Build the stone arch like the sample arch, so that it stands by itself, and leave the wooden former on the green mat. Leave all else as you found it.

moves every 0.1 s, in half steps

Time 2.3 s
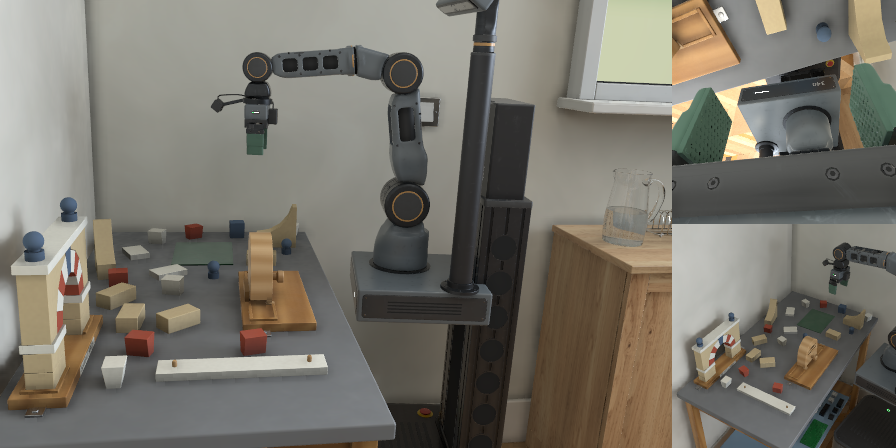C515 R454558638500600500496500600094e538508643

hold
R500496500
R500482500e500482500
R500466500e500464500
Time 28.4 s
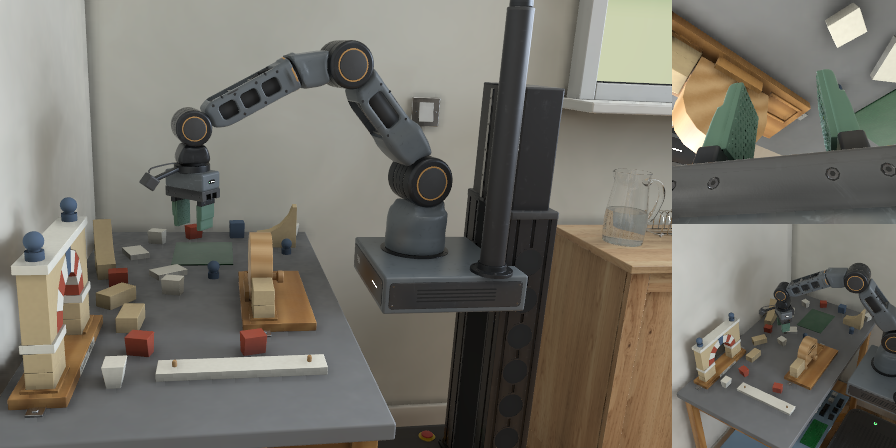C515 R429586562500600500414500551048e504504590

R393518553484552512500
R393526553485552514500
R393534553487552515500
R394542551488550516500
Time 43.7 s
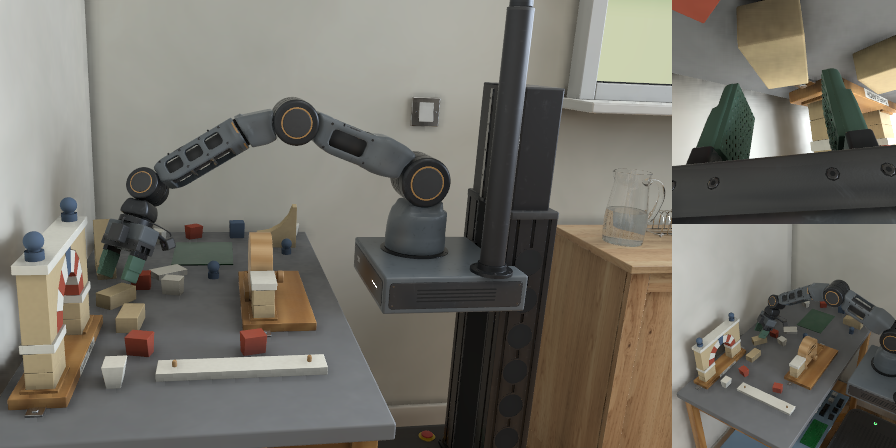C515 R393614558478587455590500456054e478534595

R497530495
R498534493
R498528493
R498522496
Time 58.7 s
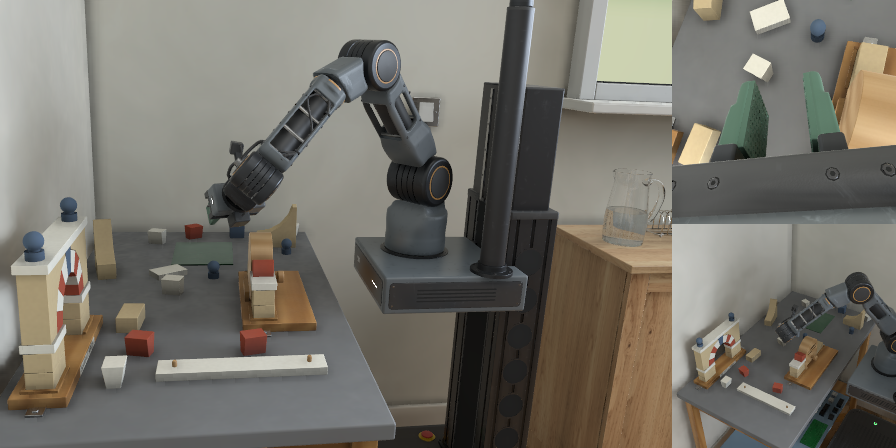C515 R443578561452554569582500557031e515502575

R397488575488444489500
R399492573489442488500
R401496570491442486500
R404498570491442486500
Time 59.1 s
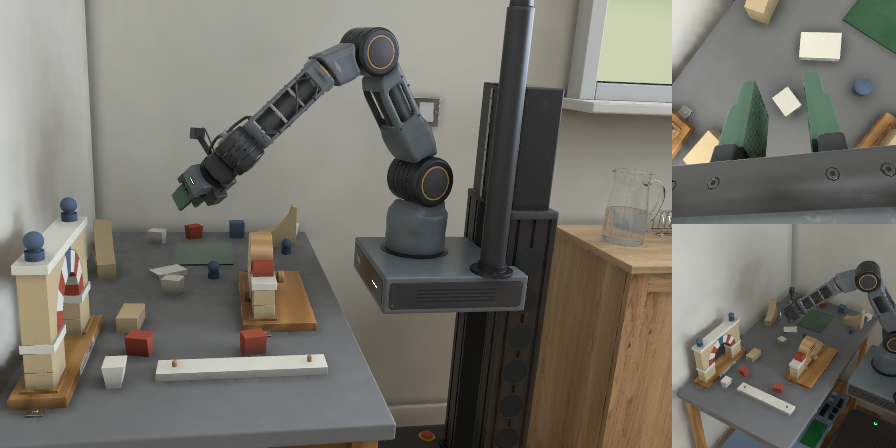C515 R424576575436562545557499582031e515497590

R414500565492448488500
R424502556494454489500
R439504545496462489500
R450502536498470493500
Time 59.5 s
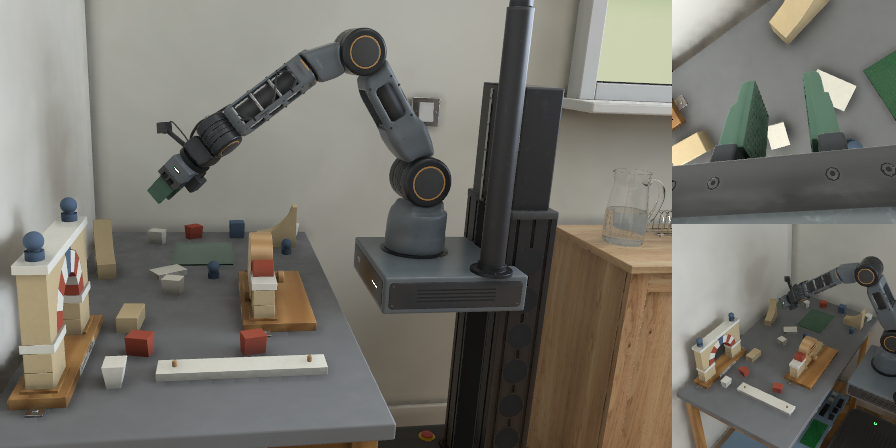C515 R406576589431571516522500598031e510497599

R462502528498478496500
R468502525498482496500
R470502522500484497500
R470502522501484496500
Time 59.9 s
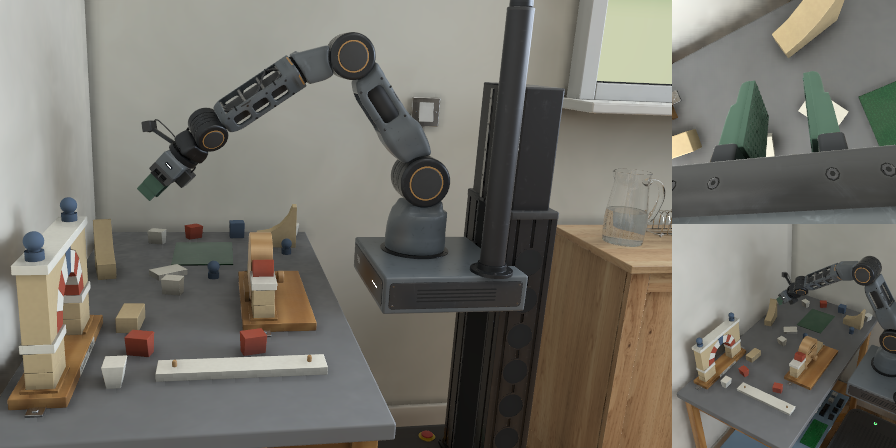C515 R399577594432573505508501600031e506500602

R473502522501484496500
R473504522501484496500
R470506525501482496500
R465508528500480494500
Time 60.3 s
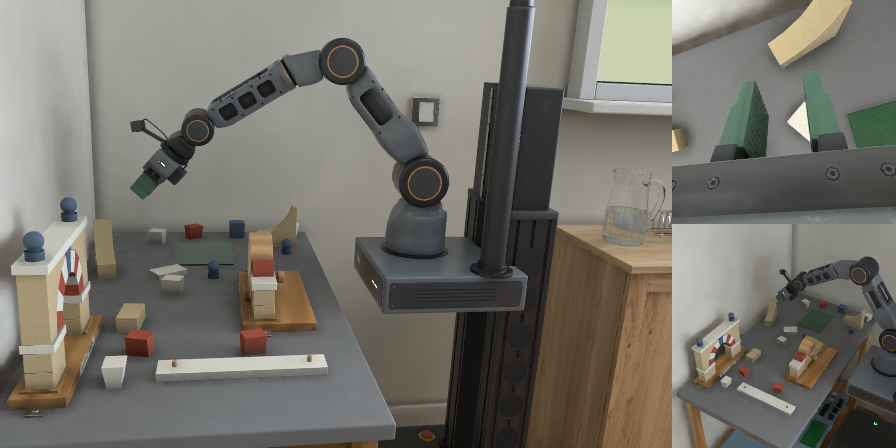C515 R393577599434575498496500600031e501503605

R454508534500476494500
R446512540501472493500
R432520550502468491500
R423528555504466490500
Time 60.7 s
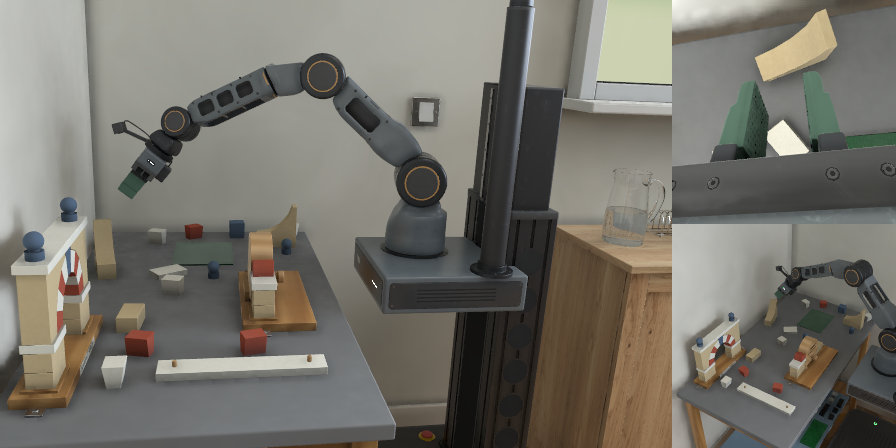C515 R381580607440579486477500597031e491513611

R429538547502470491500
R443544532502476494500
R461546511501486498500
R473544498
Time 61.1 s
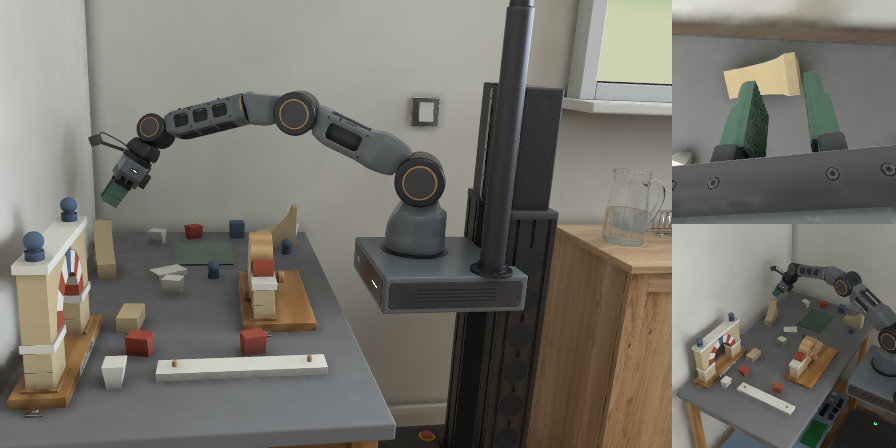C515 R369589614448582477460500592031e478533617

R487526494
hold
R500498500
hold
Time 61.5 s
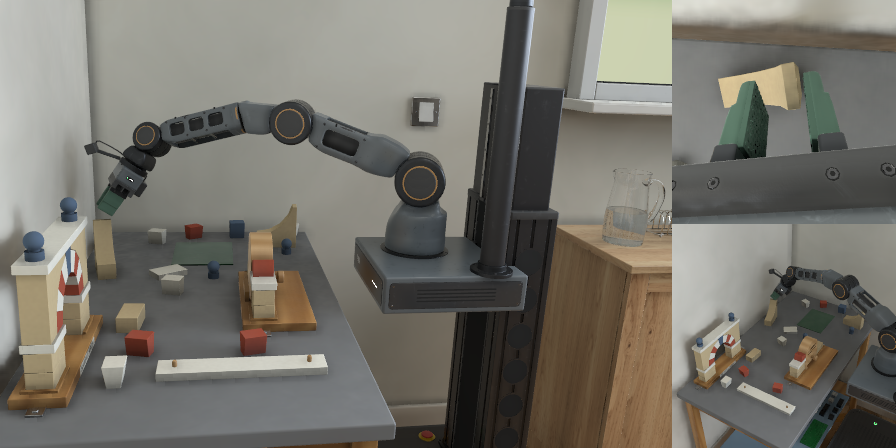C515 R367592614447582477460500592031e477537617

R498502499
R494514498
R487526494
R484530494
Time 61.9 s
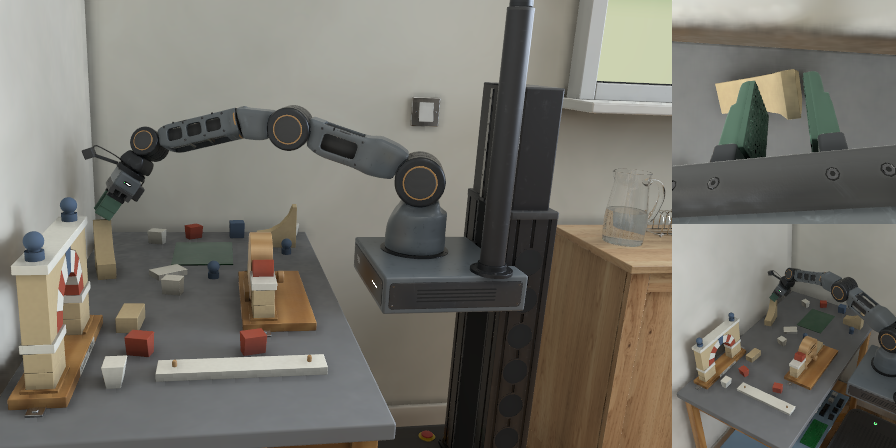C515 R365596613447582477460500592031e475540617

R487526494
R490520496
R493516496500500500469
R496510499
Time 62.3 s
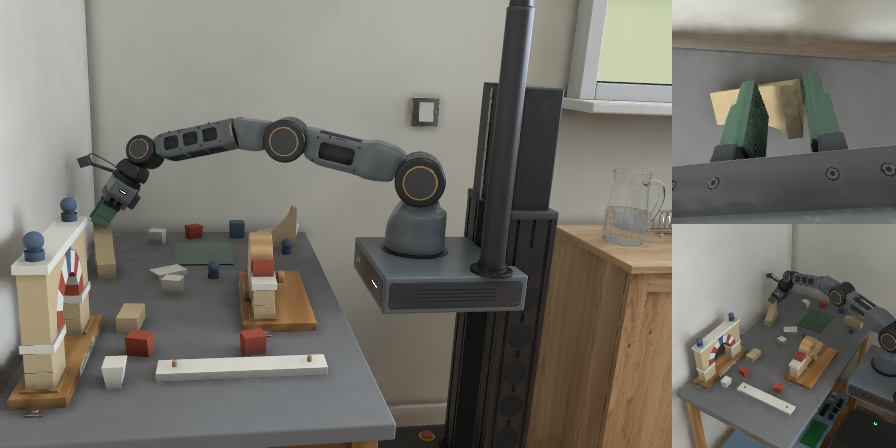C515 R363600612447582477460500592031e473547616

R497506500
hold
hold
hold
hold
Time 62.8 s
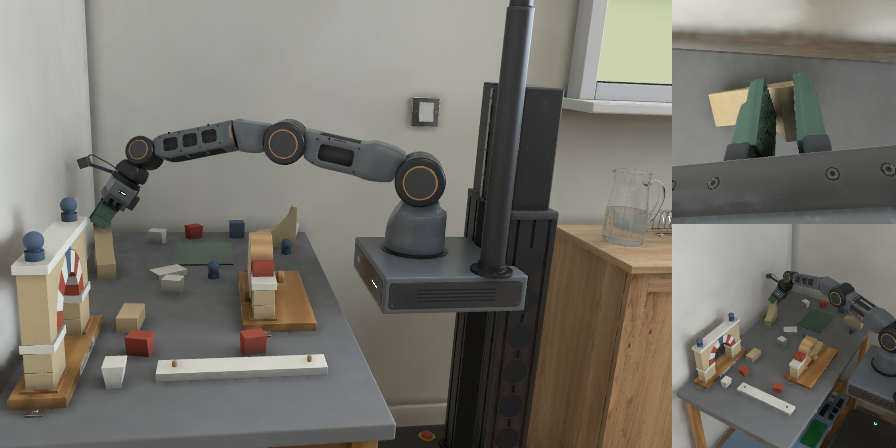C515 R363600612447582477460501592018e473548616

hold
R503480497500504500500
R507462492500510500500
R517452478502520501500
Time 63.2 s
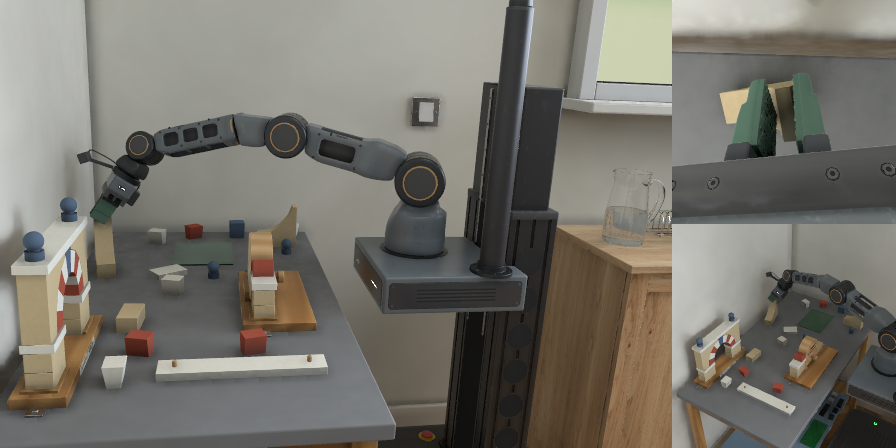C515 R364596611446582479465501594017e474544615

R532458464502530501500
R539470455500536500500
R542482455500538500500
R538492459498538499500
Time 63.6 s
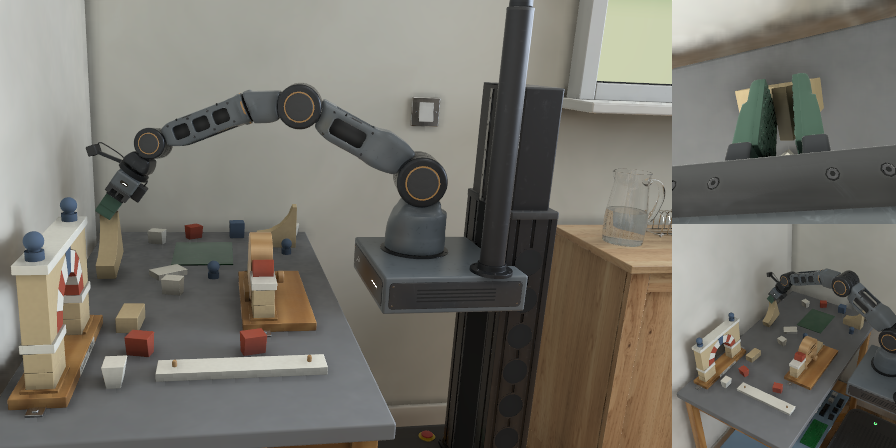C515 R372592602443582494490500600016e481527608

R534496461498536499500
R532500464498534499500
R532502464500534500500
R533506465500532500500
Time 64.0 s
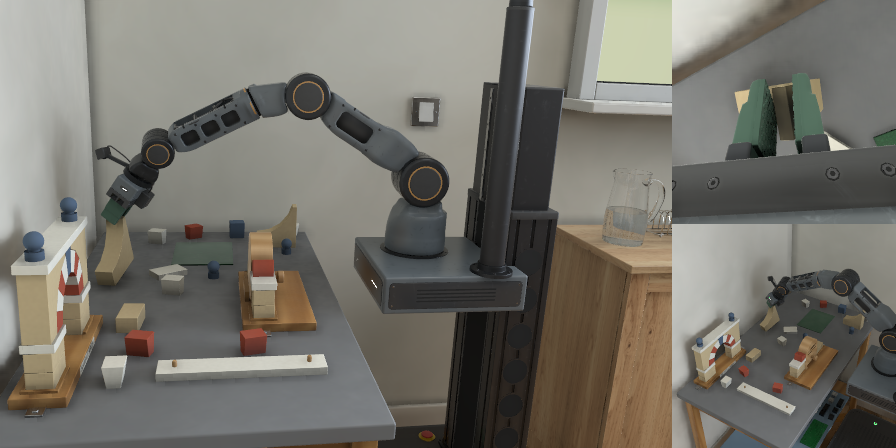C515 R379592594443582509515500599016e485521601

R532510467500530500500
R528518471498526499500
R522524474497522500500
R516534482498514499500
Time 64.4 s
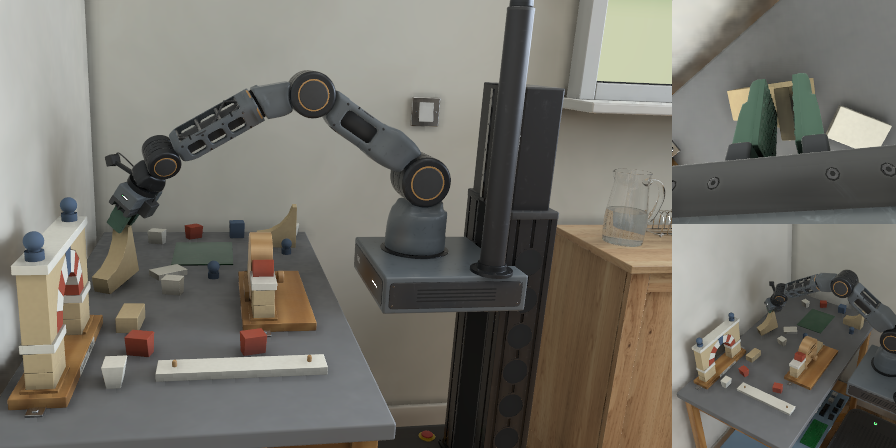C515 R384595589445582517530500595016e486520596

R507534492500508500500
R501524498
R498516499498500499515
hold
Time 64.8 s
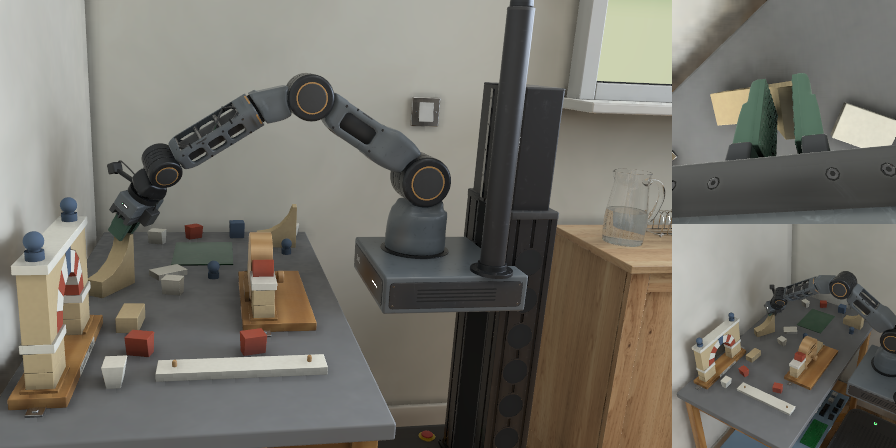C515 R384599589445582519534501594016e485521595

R500510500501500498500
hold
hold
hold
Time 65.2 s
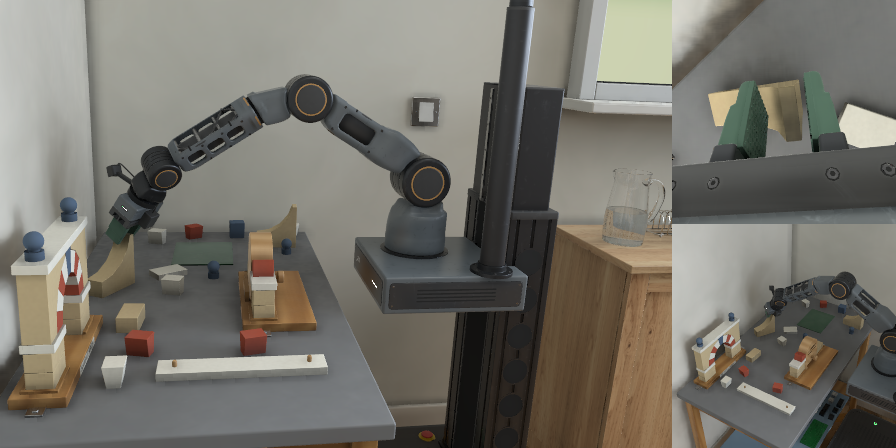C515 R384601588446582519533500594031e485522595

hold
hold
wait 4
R511478499
R524460497498504496523
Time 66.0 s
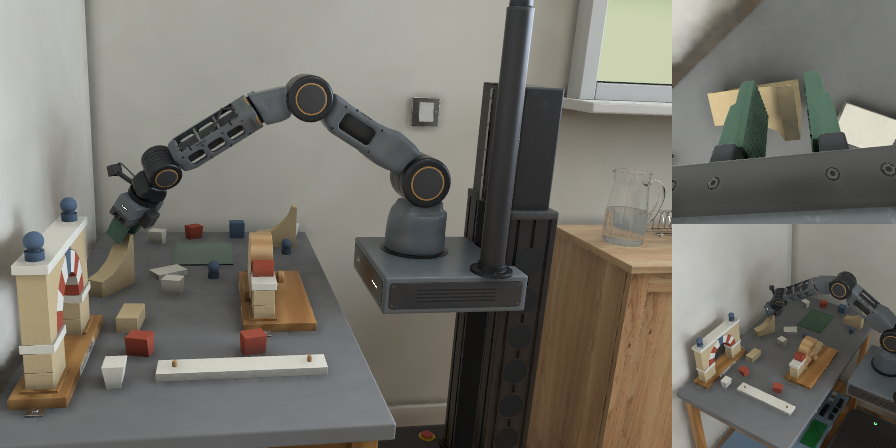C515 R385599588446582519534500594031e486521595

R549452498495512490500
R572462497493522481500
R589472480488532474500
R598482458484540470500
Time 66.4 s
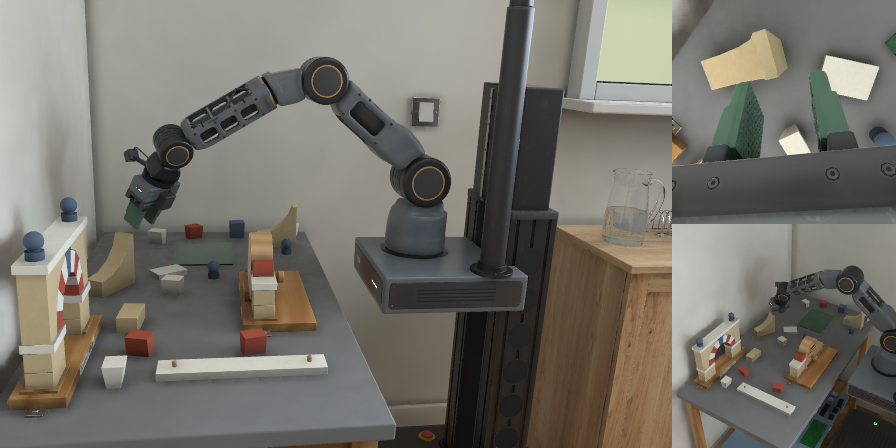C515 R399591587459588521547501588043e493511595

R589496437479542469500
R575508430477542469500
R558520421474542469500
R547526416473544471500
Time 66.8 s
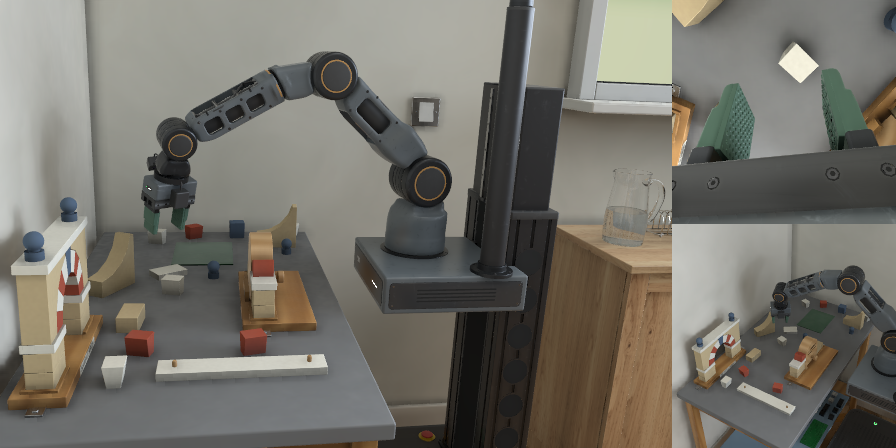C515 R415592572484598515571501571054e496510591

R534530413470544474500
R524536412467542477500
R512540410466542481500
R502544406465542483500
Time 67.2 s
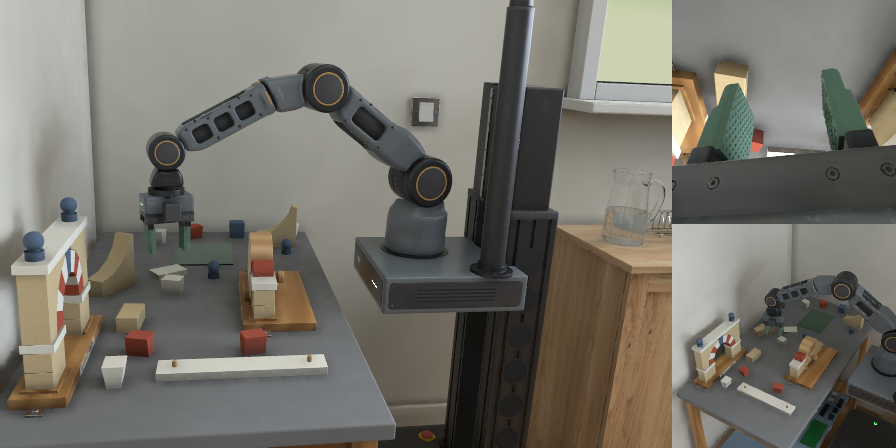C515 R420598554502600494589501546054e491517586

R487548406465542485500
R471552411465540488500
R458550426470534492500
R452544442474528496500
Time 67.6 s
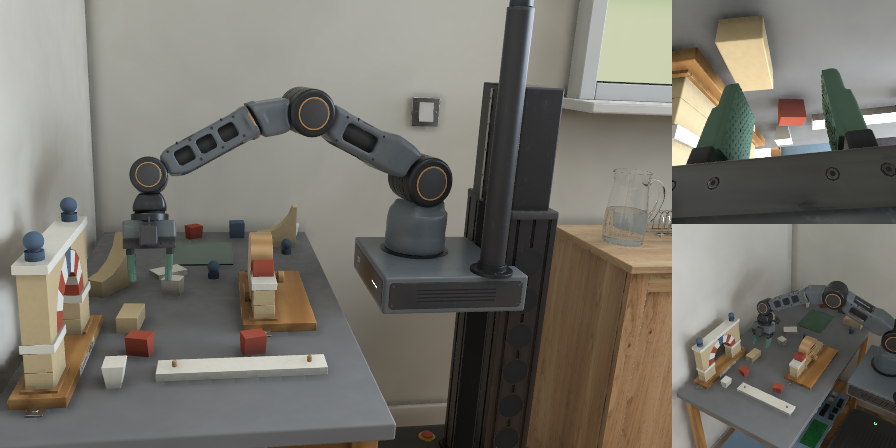C515 R415608536506595470598500520054e484530582

R459538462483520498500
R472532478490512499500
R485520490
R494508498497502500500
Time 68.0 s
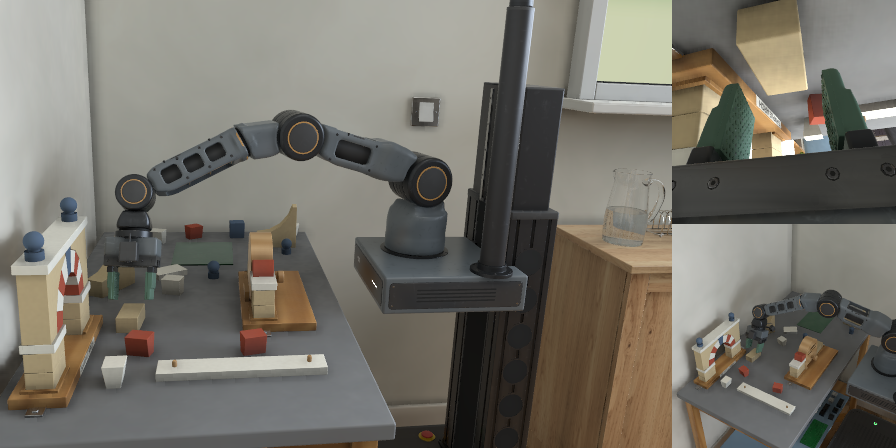C515 R409614531504593462599500510054e480540581

hold
hold
hold
hold
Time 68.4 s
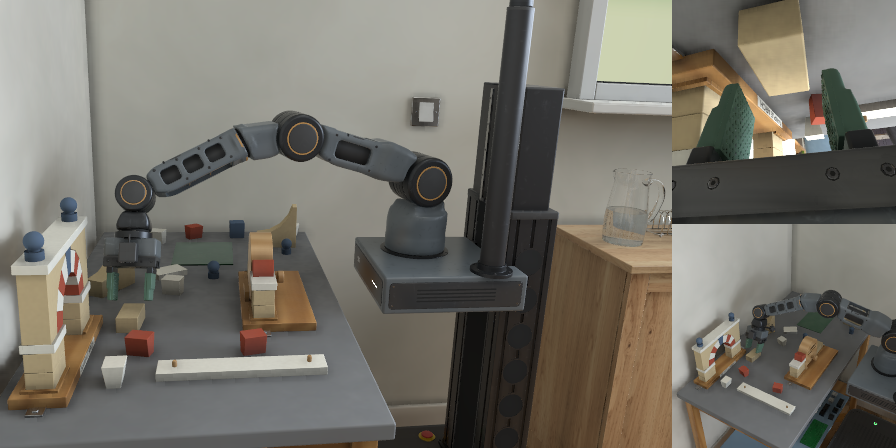C515 R408614531504592462600500510054e480540581

R500516497
R501532496
R500540494
R500532494
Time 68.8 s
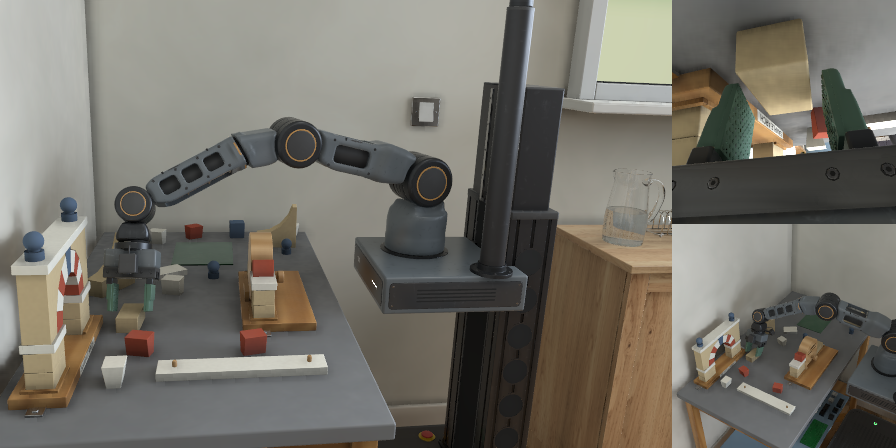C515 R408620530504592462600500510054e479544580

R500526497500498500500
R500518497500498500460
R500510500500500500460
R500504500500500500460
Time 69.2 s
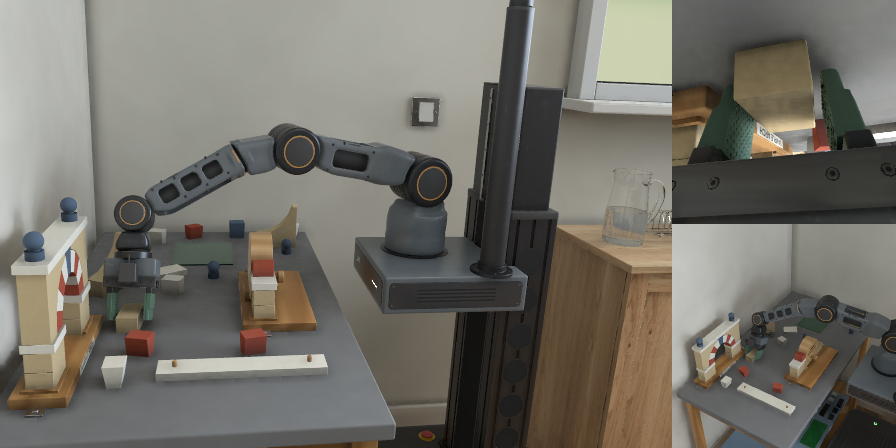C515 R408624530504592462599500510048e479547579

R500502500500500500460
R500502500500500500460
R500502500500500500490
R500502500500500500490
R500502500500500500490
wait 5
R500476500
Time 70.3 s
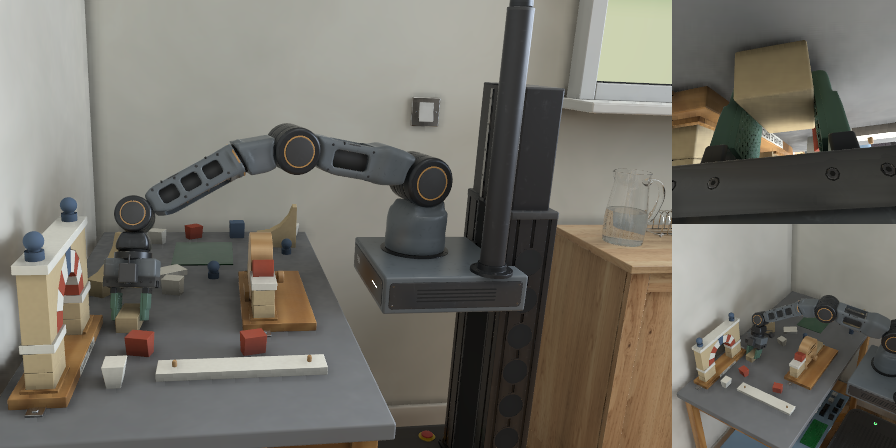C515 R408624530504592462599500511040e479547579

R502448501
R506416508
R516406522
R530402545
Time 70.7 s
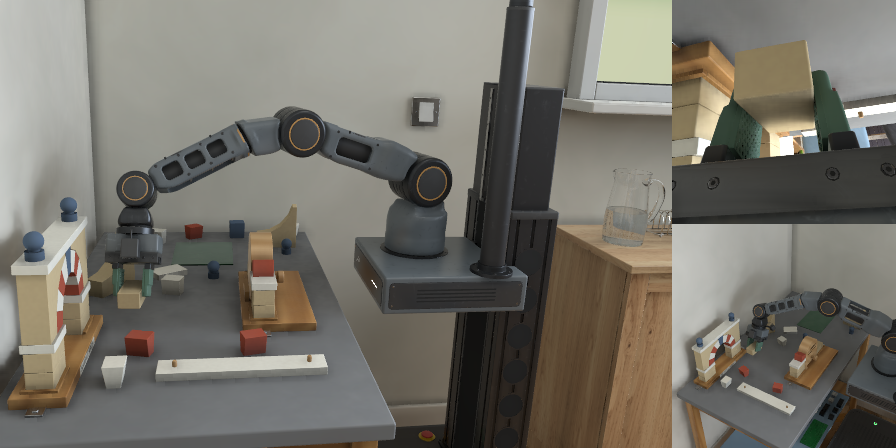C515 R410610531504592462599500511040e482536581

R547408565500498500500
R559416581
R567428588501496498500
R570438593501496498500
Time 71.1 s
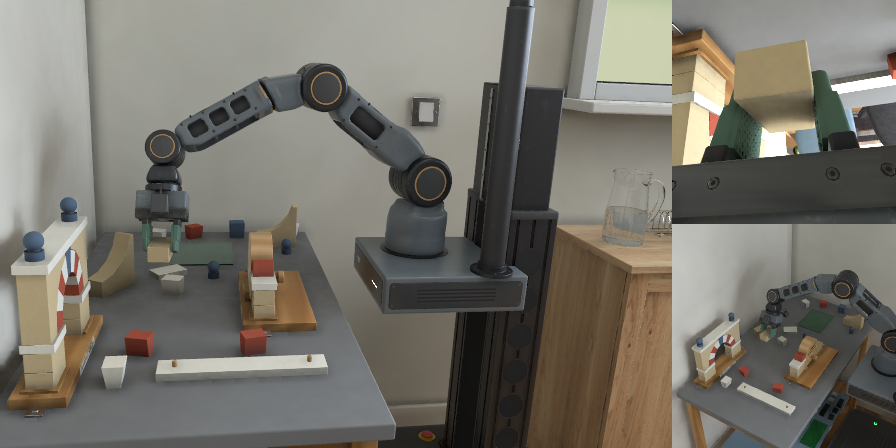C515 R421593547504592461599501512040e493513590

R570444596501496498500
R573452599501496498500
R576460598501496498500
R579472601500494500500
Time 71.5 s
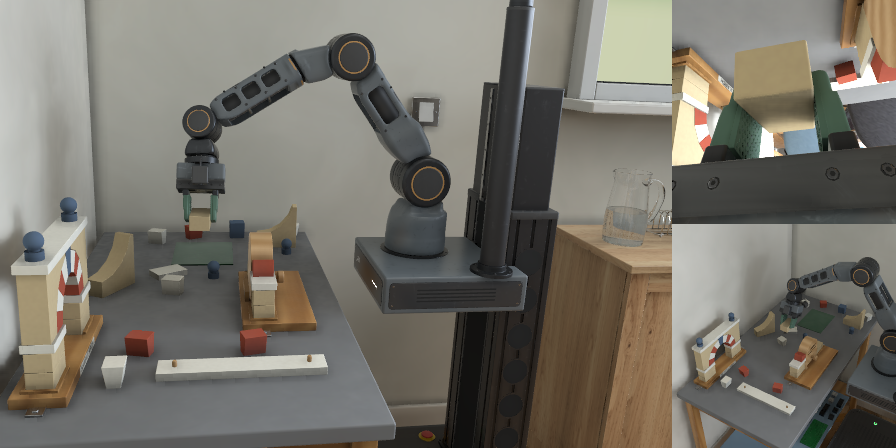C515 R437583567505592462599501514040e508499601

R579484604
R579504601501496498500
R577526594501496498500
R565562575
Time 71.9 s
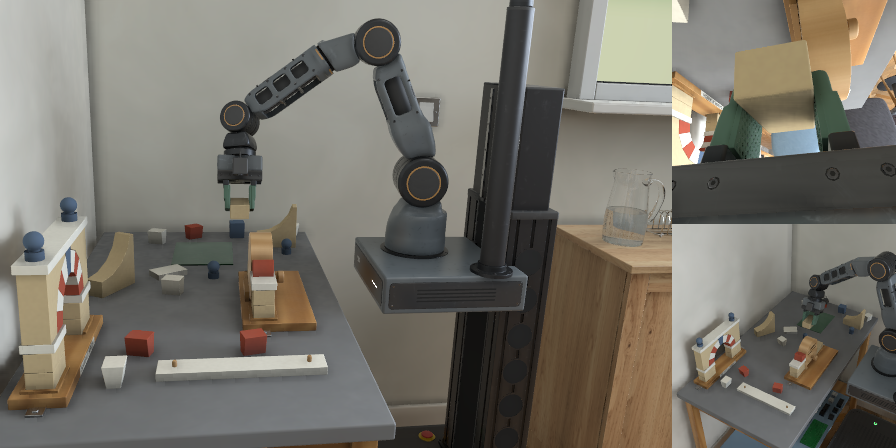C515 R453583587506592462598501517040e521491608

R546588551
R527596521
R514588499
R506570487
